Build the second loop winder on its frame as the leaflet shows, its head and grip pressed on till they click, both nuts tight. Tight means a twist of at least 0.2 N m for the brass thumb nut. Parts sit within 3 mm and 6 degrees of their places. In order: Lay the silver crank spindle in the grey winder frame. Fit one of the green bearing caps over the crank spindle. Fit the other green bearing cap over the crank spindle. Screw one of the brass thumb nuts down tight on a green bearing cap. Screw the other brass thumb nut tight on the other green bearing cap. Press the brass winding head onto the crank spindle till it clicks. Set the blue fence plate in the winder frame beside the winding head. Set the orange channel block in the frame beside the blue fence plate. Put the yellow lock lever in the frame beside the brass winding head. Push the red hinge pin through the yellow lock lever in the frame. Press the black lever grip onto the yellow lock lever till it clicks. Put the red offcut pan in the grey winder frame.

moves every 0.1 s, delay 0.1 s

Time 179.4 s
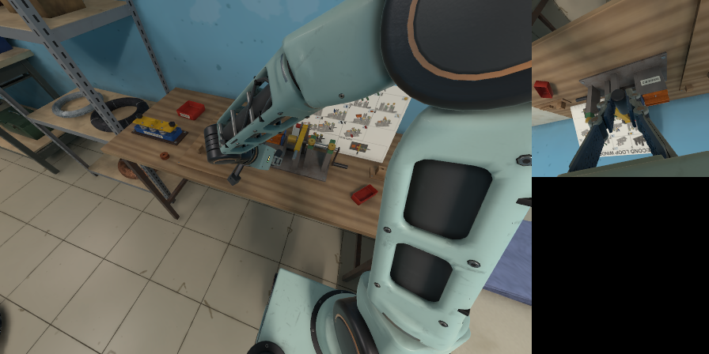C553 R510623355542575552413516547021e530509282

R517512492493493491500
R509511499496496494500
R504507501
hold
R500500499
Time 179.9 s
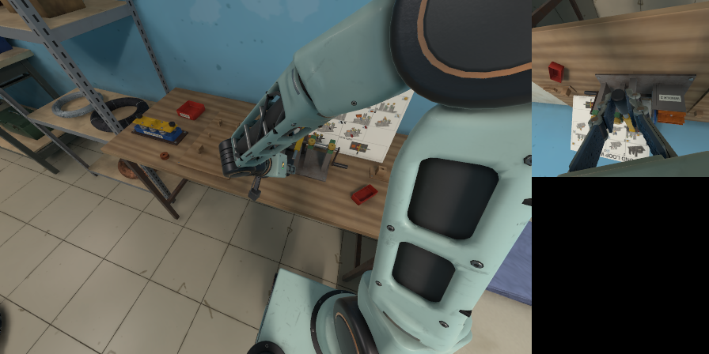C554 R519628350547574548412534533021e531509282

hold
hold
R501499500499500500500
R503499500
R503499502
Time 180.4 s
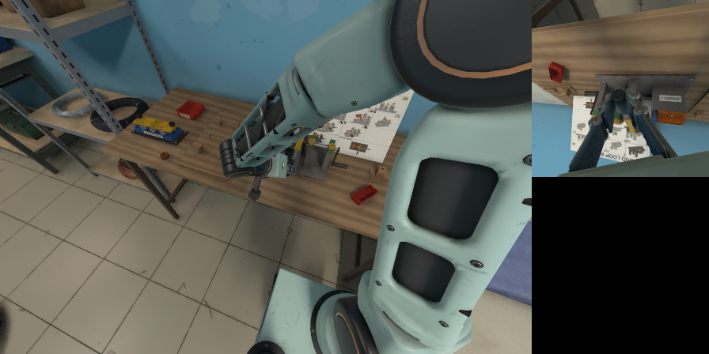C553 R519628350547574548412534533021e531509282

R502499504
R502500505
R502500505
R502500505
R502500505
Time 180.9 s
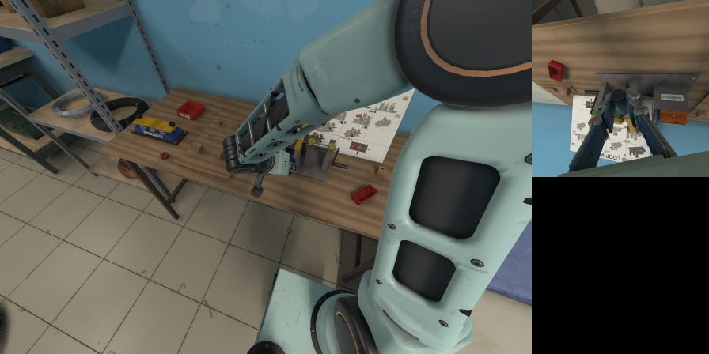C554 R520628352547575548412534532021e532509283

R502500506
R502500506
R503500507
R504500509501500500500
R500501501500500500500
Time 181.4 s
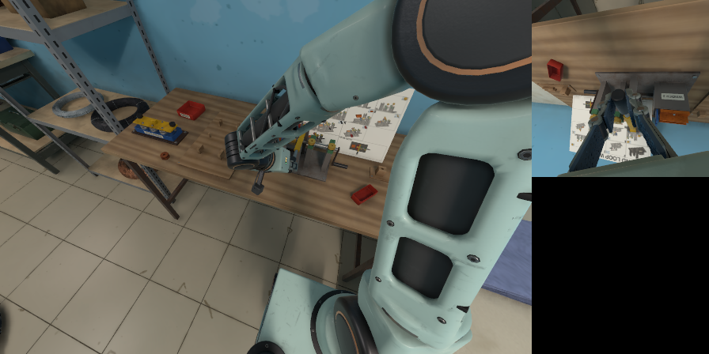C553 R521628354547575547412535532021e533510284

R500500501
hold
hold
R501500501501500500500
hold
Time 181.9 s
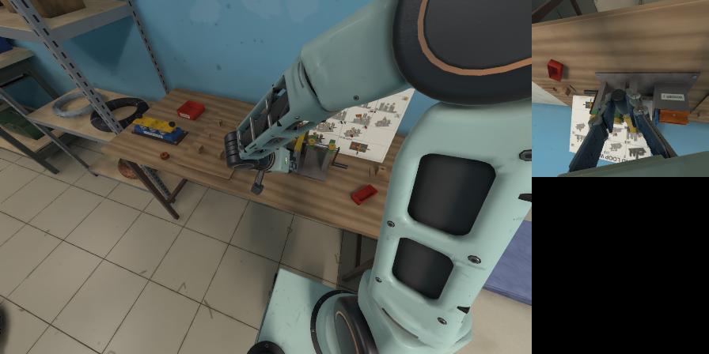C553 R520628353547575546412534532021e532510284

hold
R501500500501500500500
R502501498502499499500
hold
R502501502500500500500
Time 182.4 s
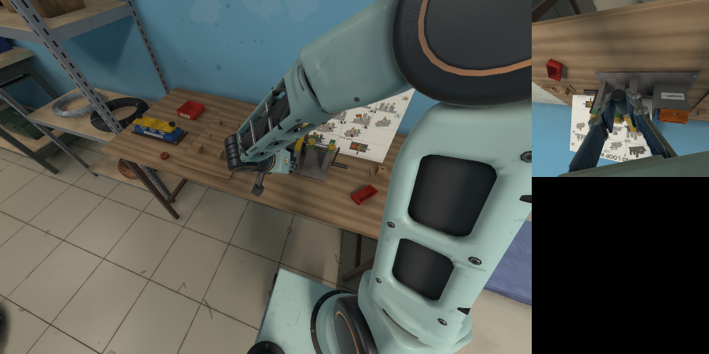C553 R521628353547574548412534533021e532509283

R502501505
R502500506
R502499505
R502500505
R502500505
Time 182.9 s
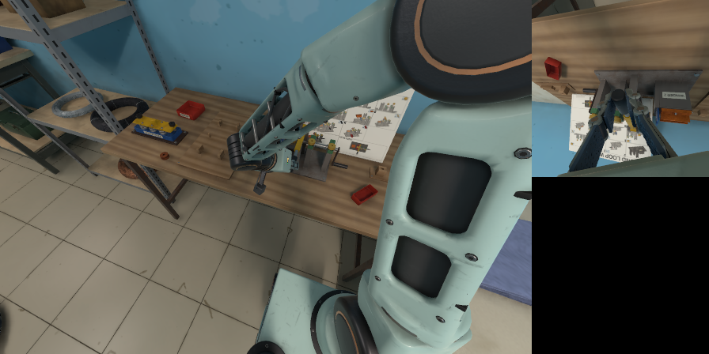C554 R522628355547574548412534533021e533510284

R502500505
R502499505
R502499505
R502499506
R502500506
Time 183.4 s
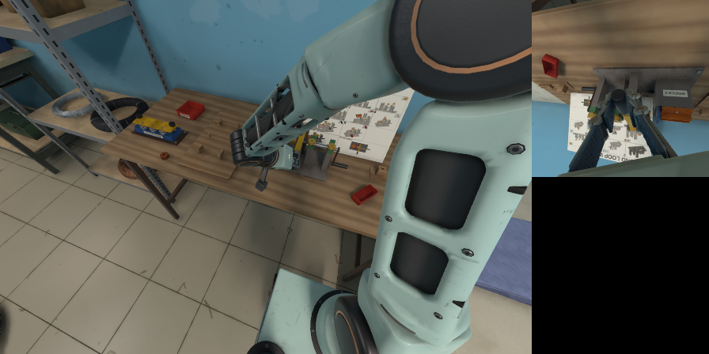C553 R523628358547574548412534532021e533510285

R502500506
R502500505
R502499505
R502499505
R502500505
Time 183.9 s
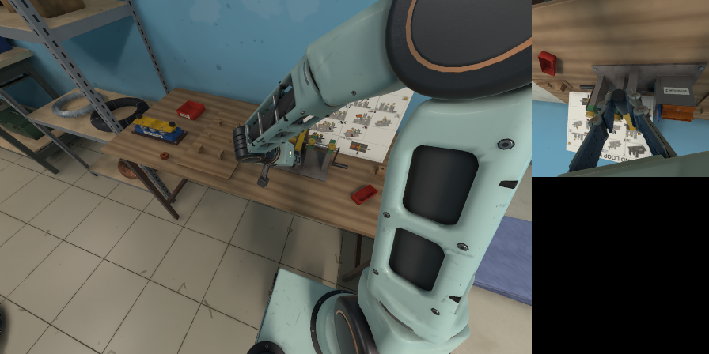C553 R524628361547574548412534533021e534511286

R502500506
R502499506
R502499505
R502499505
hold
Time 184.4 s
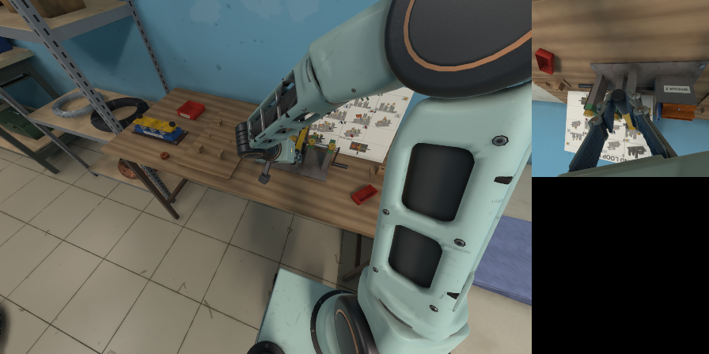C553 R525628363546575548412534532021e534511288

hold
R501499500
R500500497
R499500496
R499499497
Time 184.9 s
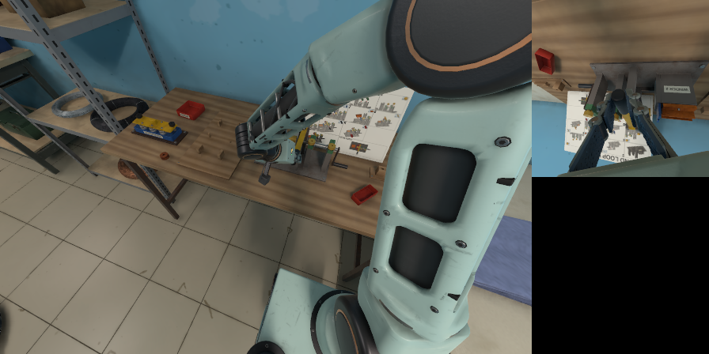C554 R525628362546574548412534532021e534511287

hold
hold
R500499499501501500514
hold
hold
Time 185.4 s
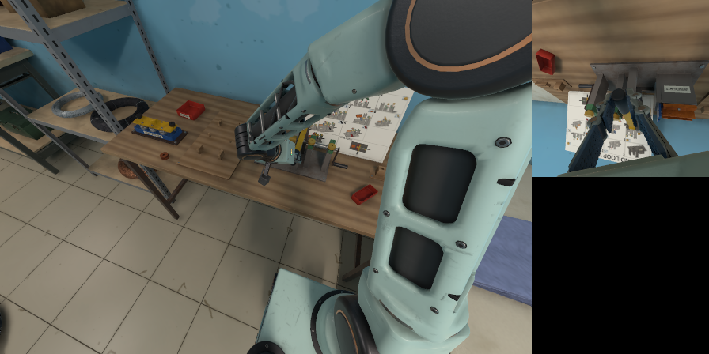C553 R525628362547574548412534533028e534511287

hold
R498497498
R496491496
R495484494500501501500
R497479493501504504500
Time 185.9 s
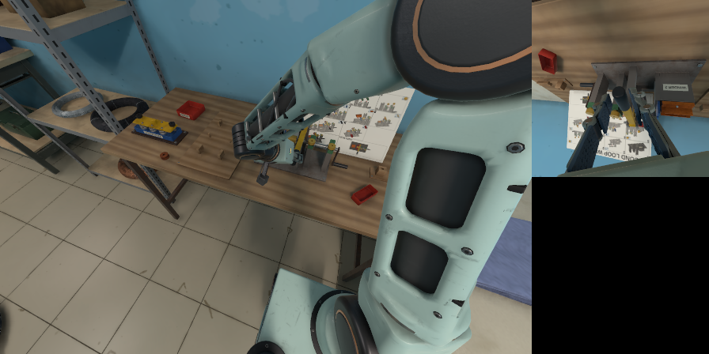C554 R523625361547574548412534533035e534510285

R506480492502509508500
R518485490503514512500
R530493488505521516489
R539501487506528521500
R542508488505532523500
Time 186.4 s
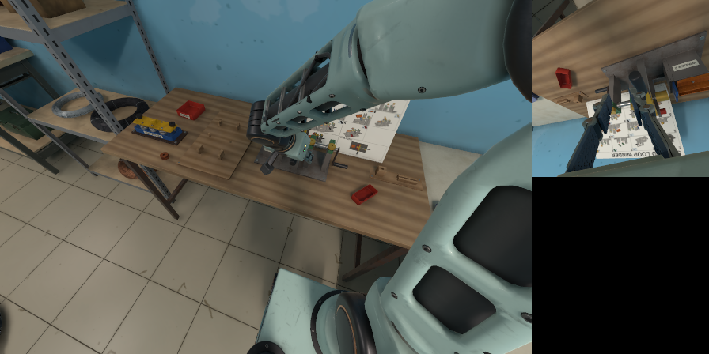C553 R532618355542581542420511558031e537505271

R540512490504534522500
R537513491504535521500
R536514492503536520500
R535515492502537518500
R535517493501538517500
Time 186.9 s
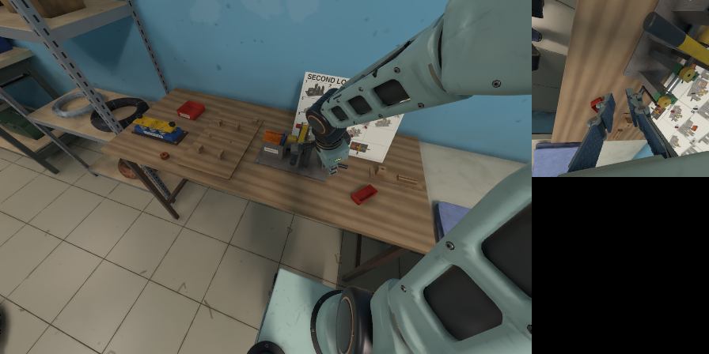C553 R553625350528593525476481595024e542503265

R535518492499538515500
R535518492498538513500
R536521492497540512500
R536524492496540511500
R535525492496537509500
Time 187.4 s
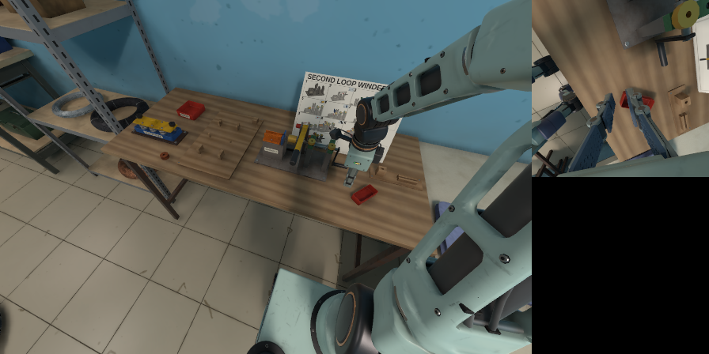C553 R572635345514599507552487585024e552507275

R533527493496533507500
R526524494496526505500
R516519496497517503500
R507512498498509501500
R502505500
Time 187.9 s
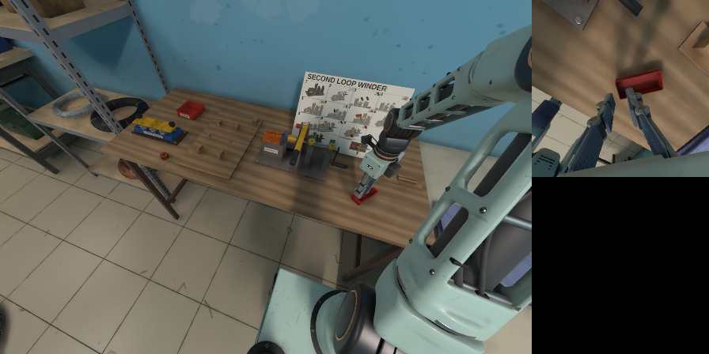C554 R585648342503600495587500550024e564514287

hold
hold
hold
R498504500
R496509500500499499500
R496515500
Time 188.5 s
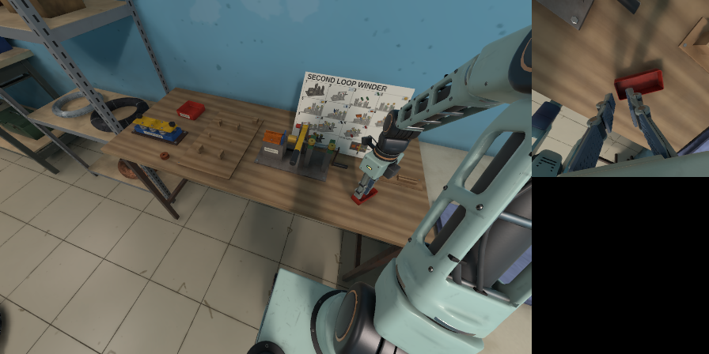C553 R585649342503600495587500549024e564516289

R496518499500499500500
R498516499
R500511499
R500505500
hold
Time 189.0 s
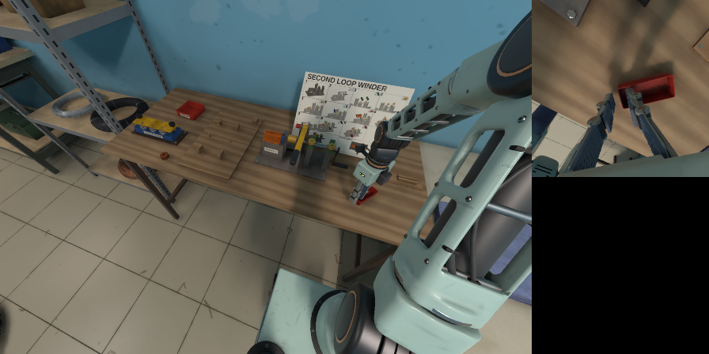C554 R584657342504600495586499550024e565519293

R500500500
R500500500500500500476
hold
hold
hold
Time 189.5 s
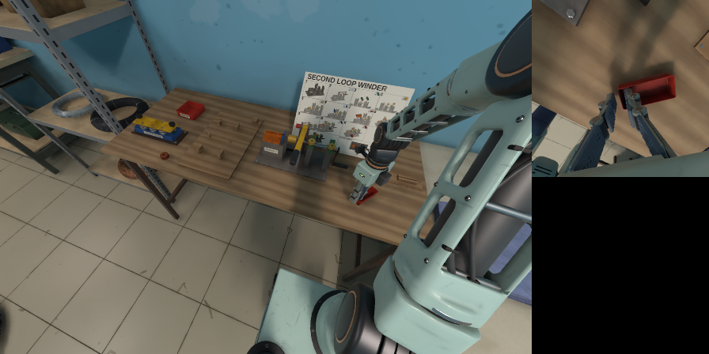C553 R584657342504600495586499550013e565519294

hold
hold
hold
hold
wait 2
R500495500
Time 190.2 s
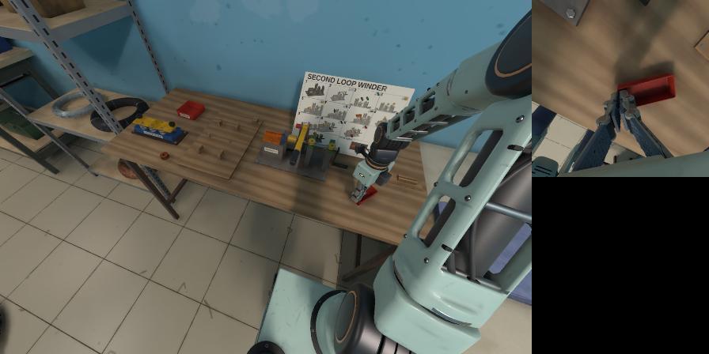C553 R584657342504600495586499550002e565519294

R499489500
R494484500500498500500
R486483499500497500500
R471486497500494500500
R457491497500491500500
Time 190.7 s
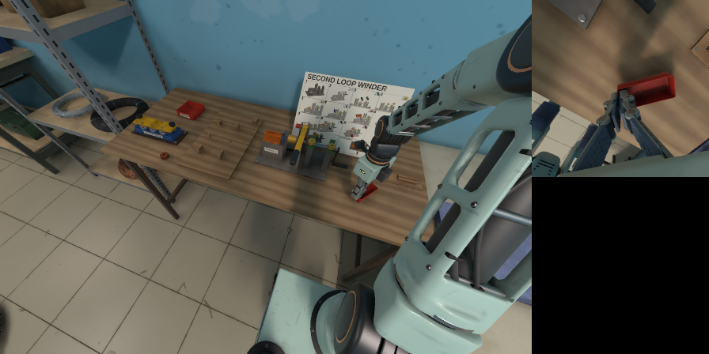C554 R581651342504600495585500552002e563516290

R449495497500488500500
R446497497500487500500
R445500498500486500500
R445501500499485501500
R445503502499484501500
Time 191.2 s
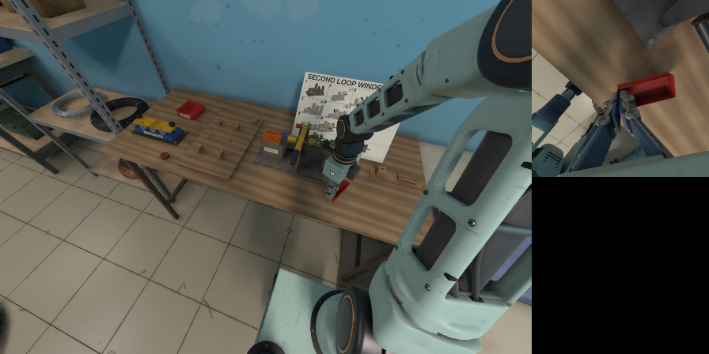C553 R554648340506600496572499570002e552512287

R445504504500484501500
R445504506500485501500
R447505509500486500500
R453507513500488500500
R460507518500490501500
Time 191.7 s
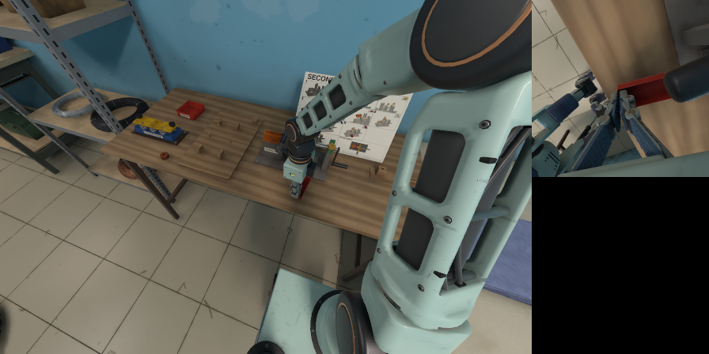C553 R524651343507600497548500588002e542514293

R473506522500492501500
R486505523501494501500
R495504520501496501500
R501502515501498500500
R502501508501499500500
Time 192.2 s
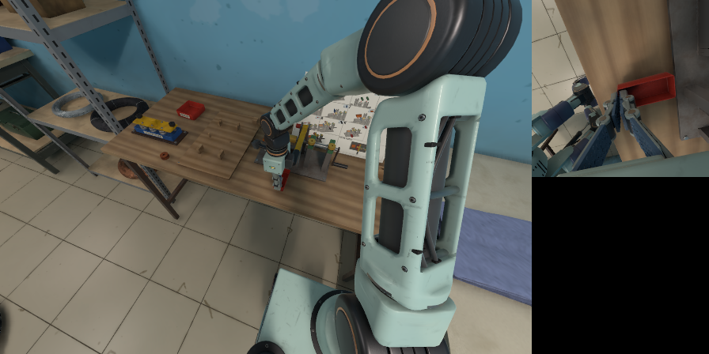C554 R512654354506600497535501594002e537521303

hold
hold
hold
R501499503
R502499507500500499500
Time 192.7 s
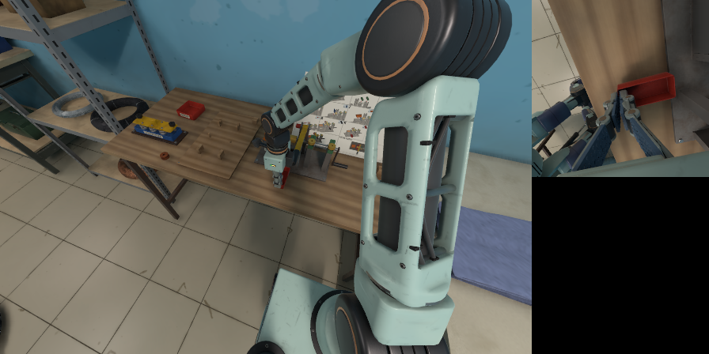C554 R512654356506600498535500594002e538522304

R503500511
R503501515500499499500
R505500519
R507500521
R508500521
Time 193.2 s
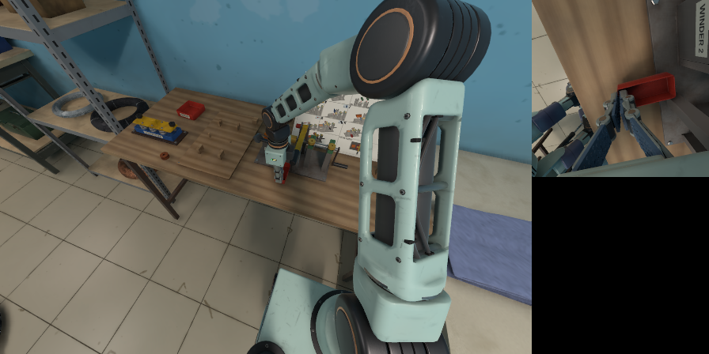C553 R514654363507600497534500594002e538525308

R508500521
R507500521
R508500522
R508500522
R508501521
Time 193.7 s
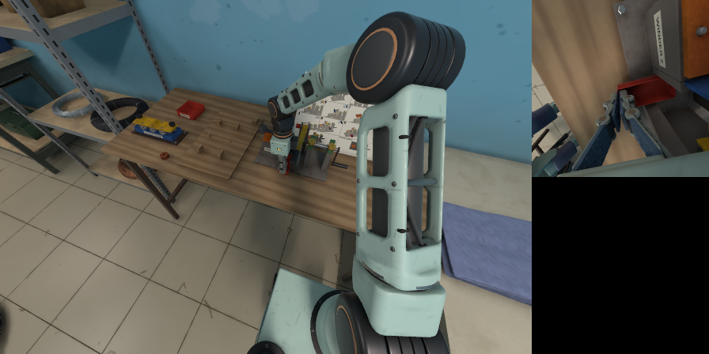C554 R518654375507600497534500594002e540531313

R506501518
R505500515
R504501511
R503502507
hold
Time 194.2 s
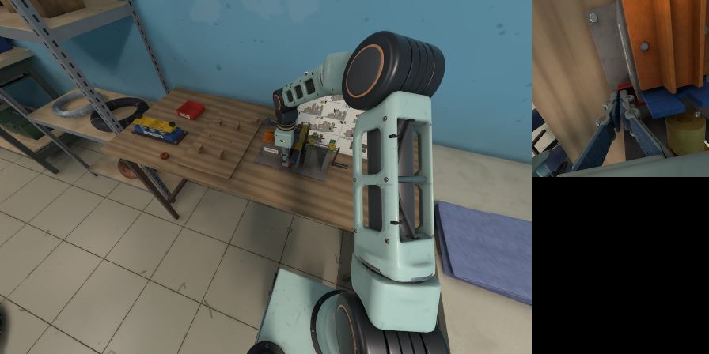C554 R521655384507600498534500594002e542536318

hold
R500500500499500500500
R500499500498500500500
hold
hold
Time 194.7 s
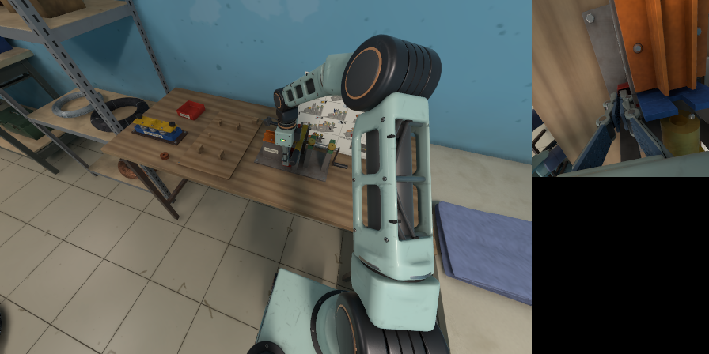C554 R522655385507600496534501594002e542537318

hold
R499500500499500501510
R499500500499500501507
hold
hold
